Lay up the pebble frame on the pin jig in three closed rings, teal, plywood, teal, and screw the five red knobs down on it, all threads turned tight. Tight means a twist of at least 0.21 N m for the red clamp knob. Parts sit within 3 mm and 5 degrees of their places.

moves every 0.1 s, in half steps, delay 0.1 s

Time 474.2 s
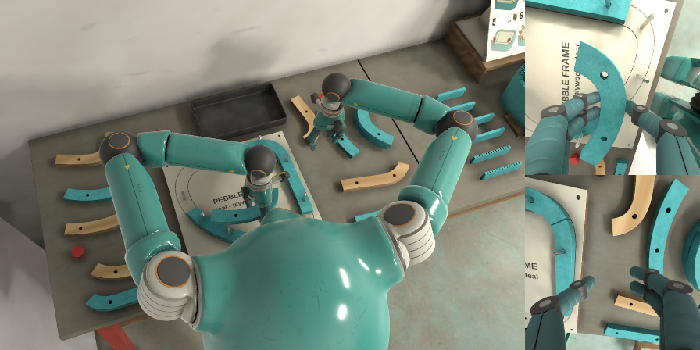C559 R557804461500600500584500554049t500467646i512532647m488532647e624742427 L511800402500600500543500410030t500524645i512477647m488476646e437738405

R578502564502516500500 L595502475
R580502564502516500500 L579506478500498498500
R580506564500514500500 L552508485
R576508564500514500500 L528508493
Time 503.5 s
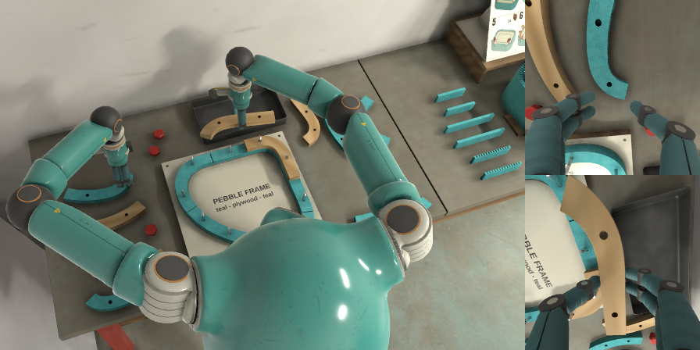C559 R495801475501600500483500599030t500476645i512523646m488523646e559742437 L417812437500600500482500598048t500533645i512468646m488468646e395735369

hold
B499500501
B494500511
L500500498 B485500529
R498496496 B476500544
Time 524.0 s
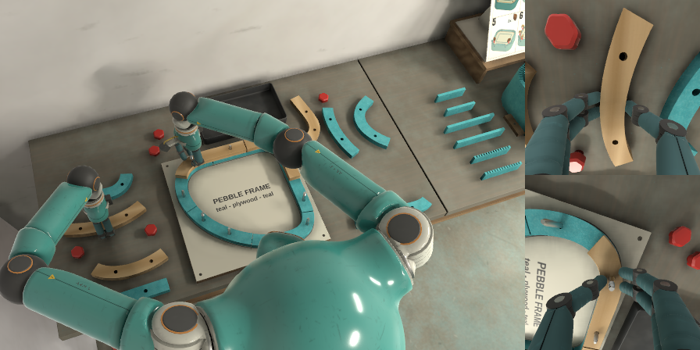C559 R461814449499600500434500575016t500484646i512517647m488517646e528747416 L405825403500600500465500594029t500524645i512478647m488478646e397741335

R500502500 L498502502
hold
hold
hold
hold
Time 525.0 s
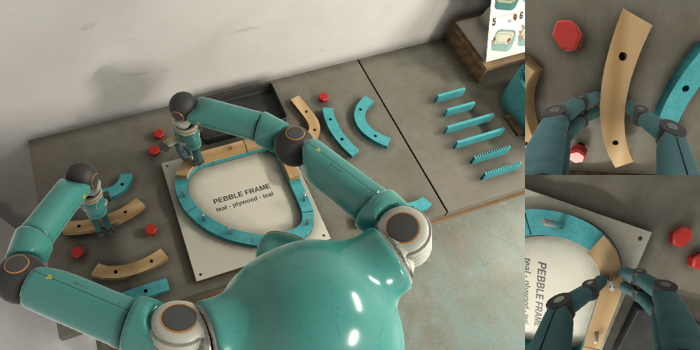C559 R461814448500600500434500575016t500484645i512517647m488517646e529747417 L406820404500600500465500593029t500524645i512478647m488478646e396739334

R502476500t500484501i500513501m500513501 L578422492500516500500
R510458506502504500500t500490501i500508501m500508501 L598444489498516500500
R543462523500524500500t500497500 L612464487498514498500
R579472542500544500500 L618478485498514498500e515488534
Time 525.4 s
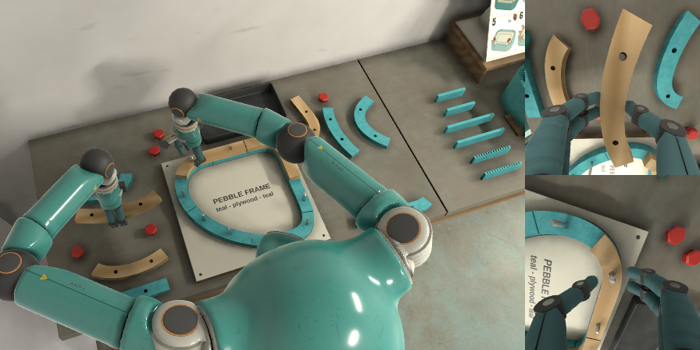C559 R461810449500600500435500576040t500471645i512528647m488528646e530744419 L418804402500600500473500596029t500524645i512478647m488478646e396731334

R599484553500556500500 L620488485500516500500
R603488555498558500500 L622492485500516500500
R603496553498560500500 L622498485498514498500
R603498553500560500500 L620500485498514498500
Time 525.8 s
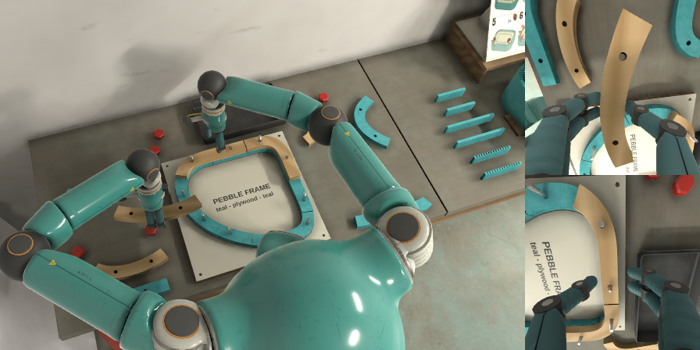C559 R481804460500600500469500595042t500470645i512529647m488529647e551743430 L448800399499600500486500599029t500524645i512478647m488478646e400730343

R603500555500558500500 L620502485500516498500i500510497m500511497
R603500555500558500500 L620500485500516498500e558506574
R603500555500560500500 L620500485500516498500e568502576
R603500555498560498500 L620500485500514498500
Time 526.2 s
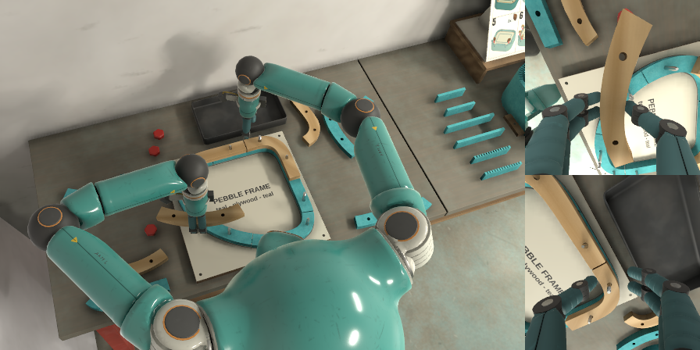C559 R504804472500600501514499599042t500470645i512529647m488529647e570743435 L475800396500600500498500600029t500524645i512478647m488478646e411732359

R603504555498558498500 L615502483498514500500
R603504555500558500500 L602504487498512500500
R603508553502558500500 L576508490500508498500
R601514553502558500500 L546510493500506498500
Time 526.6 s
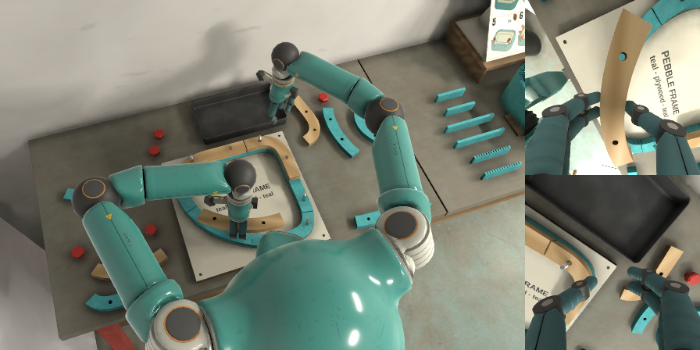C559 R526804485500600500557500582042t500470645i512529647m488529647e584742436 L500800393499600499508501600029t500524645i512478647m488478646e429734374

R593522549500556500500 L520508497
R579532542500550500500
R551536527500532498500
R526534513500516498500
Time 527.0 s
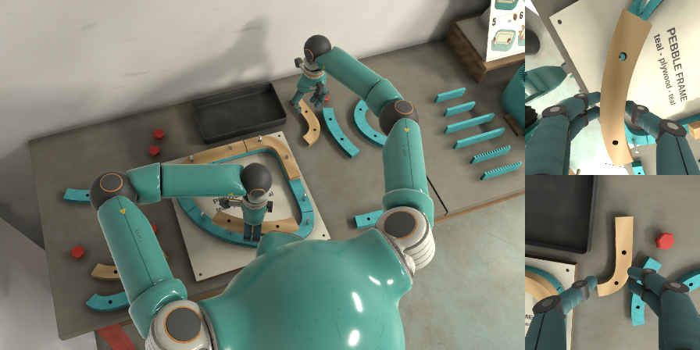C559 R547809496500600500586500552042t500470645i512529647m488529647e591744435 L506802392500600499511501599029t500524645i512478647m488478646e434735377

R508520504
hold
R498502500500500500500
hold
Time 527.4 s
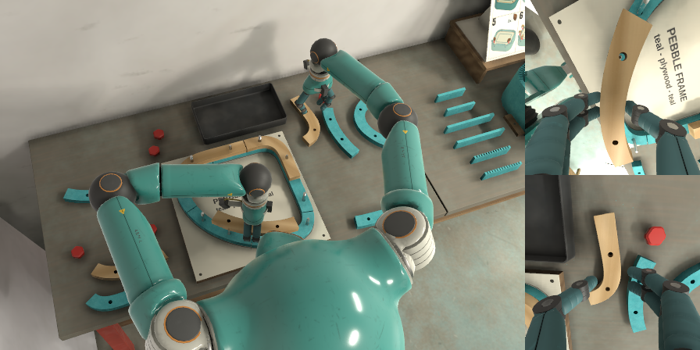C559 R550814497500600500589500546042t500470645i512529647m488529647e591746435 L506802392500600499511501599029t500524645i512478647m488478646e433735377

hold
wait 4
L502500498
hold
L500500500
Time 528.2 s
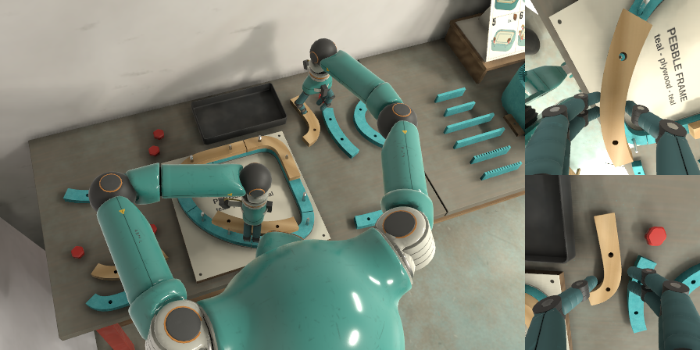C559 R550814497500600500589500545042t500470645i512529647m488529647e590746435 L506802392500600499511501599029t500524645i512478647m488478646e434735377

hold
R500504500
R500522504 L500508500
R498542506500498500500 L498516500
R496548504 L498516500
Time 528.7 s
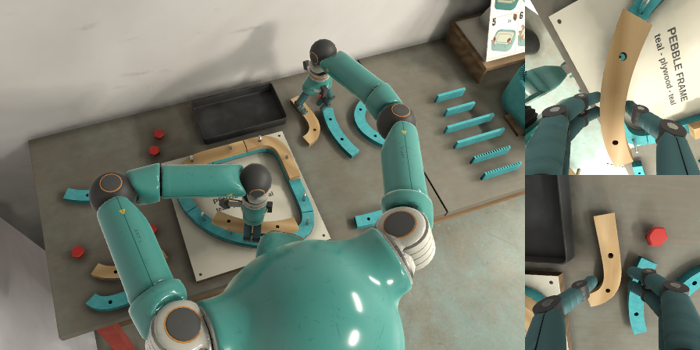C559 R550816498500600500589500545042t500470645i512529647m488529647e589747435 L506802392500600499511501599029t500524645i512478647m488478646e434736377

R498540504 L500510502502500500500i500511496m500510497
R500532502 L500504500
R500526500
R500516500
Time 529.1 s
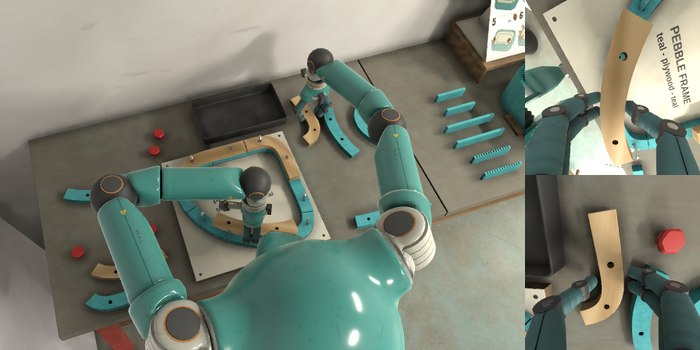C559 R549824498500600500589500546042t500470645i512529647m488529647e585752434 L506805392500600500511500599029t500524645i512478647m488478646e433737377

hold
hold
hold
Rt500505500i500495500m500495500 L500502500
L502504500500498500500
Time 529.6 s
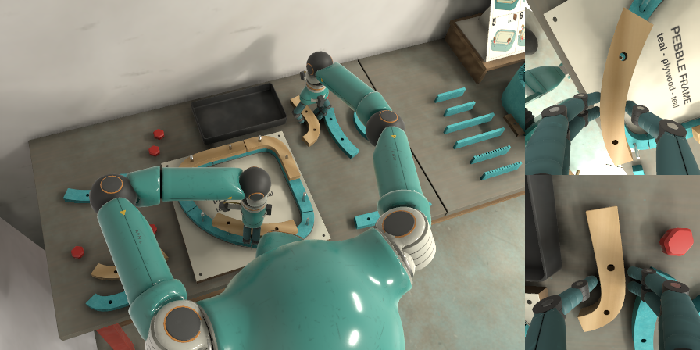C559 R549827498500600500589500546042t500470645i512529647m488529647e585753434 L506805392500600500511500599029t500524645i512478646m488478646e433737377

Rt500505500i500494500m500495500 L502512500
Rt500505500i500494500m500495500 L500518500
Rt500502500i500494500m500495500 L500522500
Ri500498499m500499499 L500522500
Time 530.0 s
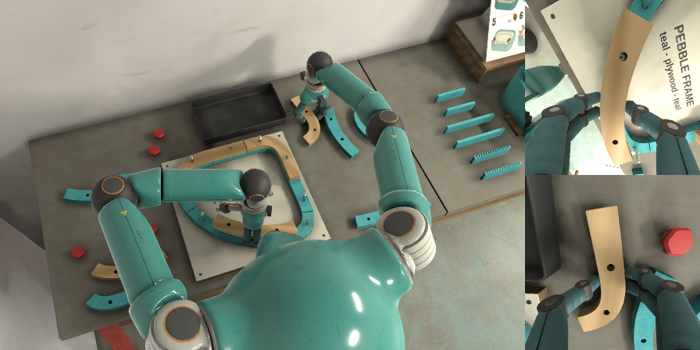C559 R549827498500600500589500546033t500475645i512524647m488524647e585753434 L506807392500600500510500600029t500524645i512478646m488478646e434739377

R500500500t500507498i500495498m500496499 L500528500
Rt500513496i500492497m500493498 L500532500
Rt500514495i500490497m500491497 L500528500
Rt500514496i500489497m500490497 L500518500
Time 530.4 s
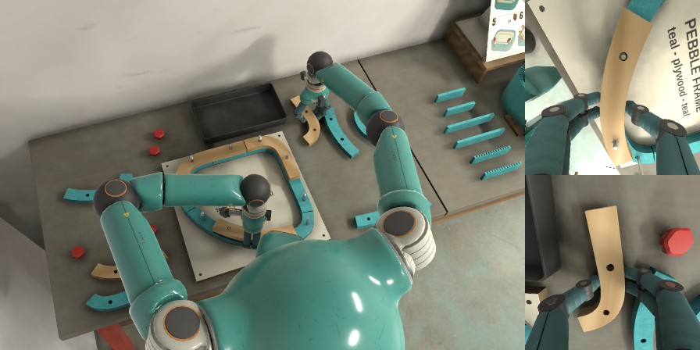C559 R549827498500600500589500546030t500476645i512522647m488523646e585753434 L506814392500600500510500599029t500524645i512478646m488478646e434743377

Rt500513496 L500512500
L502508500
hold
hold
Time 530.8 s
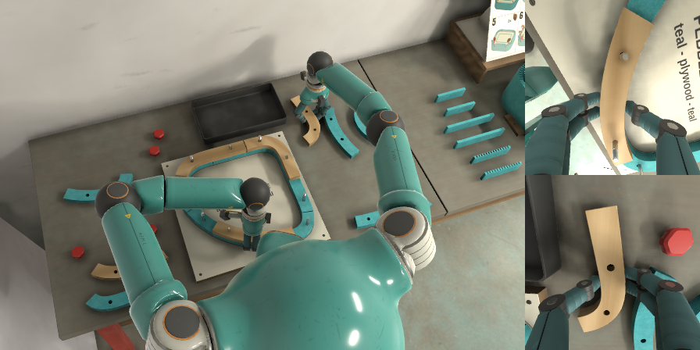C559 R549827498500600500589500546029t500476645i512522647m488523646e585753434 L506817392500600500510500600029t500524645i512478646m488478646e434745377

R500476500 Lt500490497i500508498m500508498
R500448496 Lt500497499i500503499m500503499
R498424484502502500500 L500500498t500501500i500499500m500499500
R497418466500504500500 L500496498t500502500i500498500m500498500
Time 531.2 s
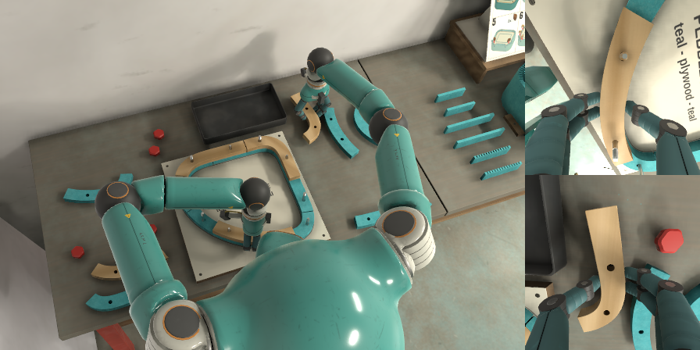C559 R549821498500600500589500546029t500476645i512522647m488523646e587750434 L506817392500600500510500600030t500524645i512477646m488477646e434745377

R496426444500506500500 L498476500t500503500i500497500m500497500
R492442424498508500500e568478486 L490454500t500504500i500496500m500496500
R492458412498508500500 L458448491500494500500t500503500
R491472406498508500500 L424454482500488500500i500497500m500497500
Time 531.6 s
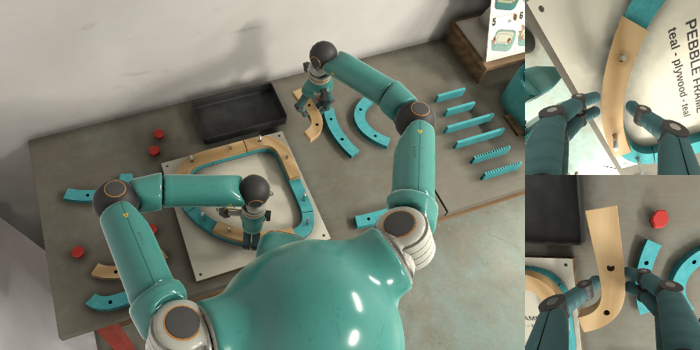C559 R548806486500600501591499542029t500476645i512522647m488523646e602742433 L505812392500600500510500599037t500528646i512474647m488474646e433742377

R489482402498508500500 L407468477500484500500e418466442
R489488400498508500500 L401482475498484500500
R491496400498508500500 L399492475498484500500
R489500400498508500500 L399496473498484502500
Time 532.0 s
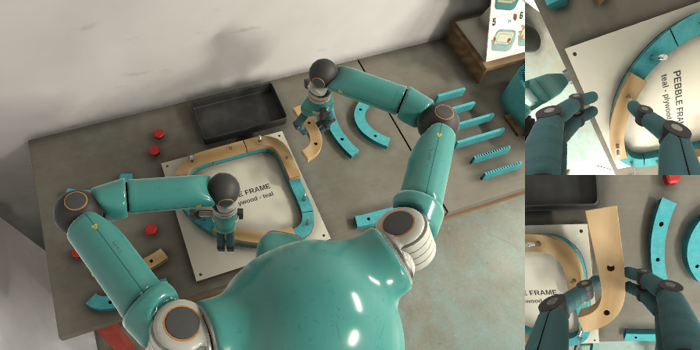C559 R546801465500600501593499537029t500476645i512522647m488523646e613739429 L486804387501600500499500600041t500530646i512472647m488472647e416735364

R489502398498506500500 L399498473500486502500
R489502400498506500500 L397498475500486500500
R489504400498508500500 L397502475500484500500e449476401
R489502402498508500500 L399504475500484502500
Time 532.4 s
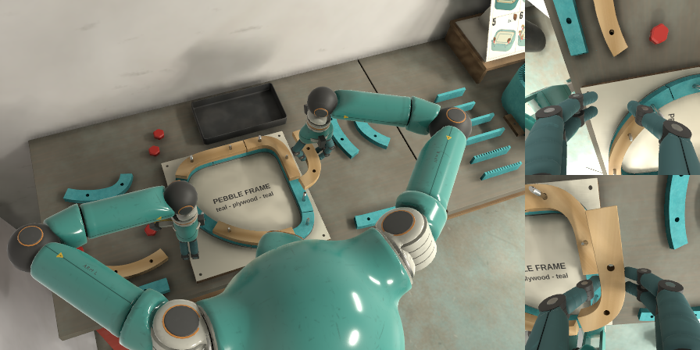C559 R545801442501600501595499532029t500476645i512522647m488523646e618739427 L464803381501600500488500599041t500530646i512471647m488471647e400732343

R491504404498508500500 L399508475500486502500
R490504410500506500500 L399512475500486502500
R494508432500504500500 L403522475498486500500
R495510460 L413530480500486500500
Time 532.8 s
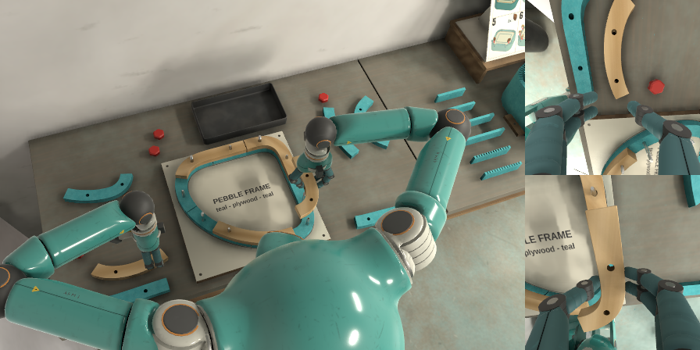C559 R543801421500600501596499526029t500476645i512522647m488523646e618741427 L441805375500600500476500597041t500530646i512471647m488471647e393727322

R498508482 L442536486500490502500
R500504494498500500500 L472536493500494502500
L490522498
hold
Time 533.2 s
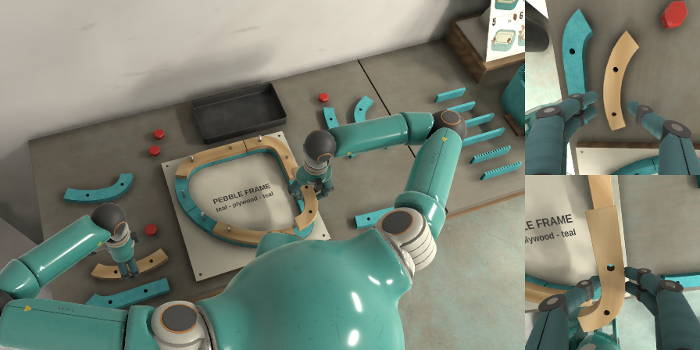C559 R542803415500600501597499525029t500476645i512522647m488523646e617742427 L428812372500600500469500595041t500530646i512471647m488471647e392728312

hold
hold
R500508502 L504522500
R500514504 L504542498e502516514
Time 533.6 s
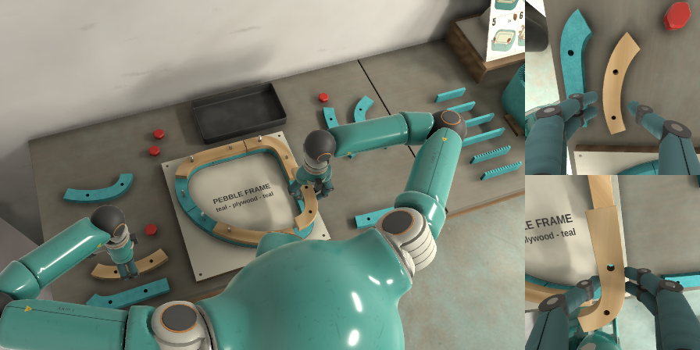C559 R542803415500600500597500525029t500476645i512522647m488523646e617742427 L427813372500600500468500595041t500530646i512471647m488471647e392729312

R500514504 L502546498
R500508502 L500536500
L502532498
L500524500500498500500
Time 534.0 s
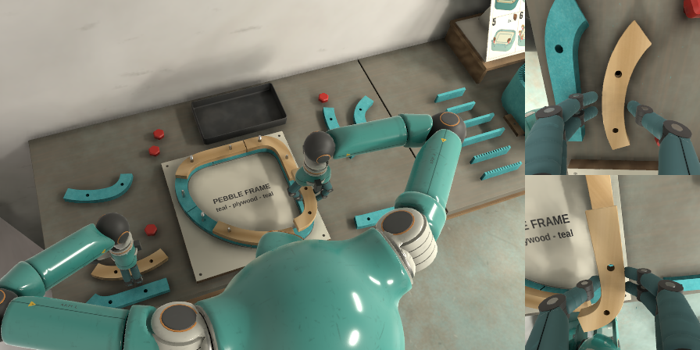C559 R542806416501600500597499525029t500476645i512522647m488523646e617744427 L428823371500600500468500595041t500530646i512471647m488471647e392733315

L500514500
hold
L500500500
hold
Lt500496500i500504500m500504500
R500502498 Lt500495500i500505500m500505500
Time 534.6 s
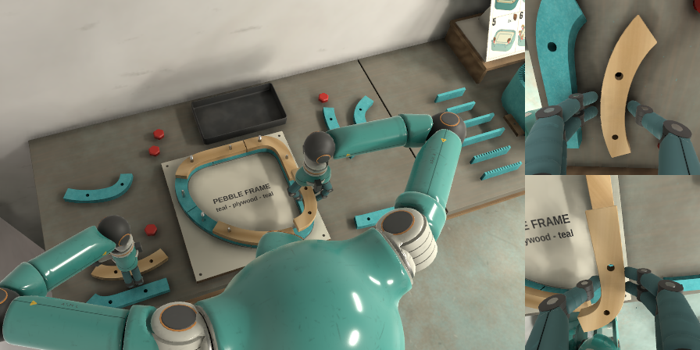C559 R542806416500600500597500525029t500476645i512522647m488523646e617744427 L428826371500600500468500595041t500530646i512471647m488471647e392735315

R500506498 Lt500495500i500505500m500505500
R500512500 Lt500495500i500505500m500505500
R500516500 Lt500499500i500505500m500505500
R500520500 Lt500498499i500502499m500501499
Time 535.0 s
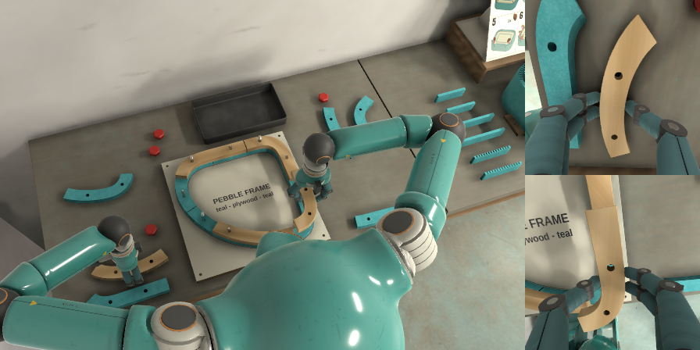C559 R542807416500600500597500525029t500476645i512522647m488523646e617745427 L428826371500600500468500595032t500525646i512476647m488476647e392735315

R500522500 Lt500492497i500505498m500505498
R500528500 Lt500487496i500508498m500508498
R502532502 Lt500486495i500509497m500509497
R502528500 Lt500487496m500510497
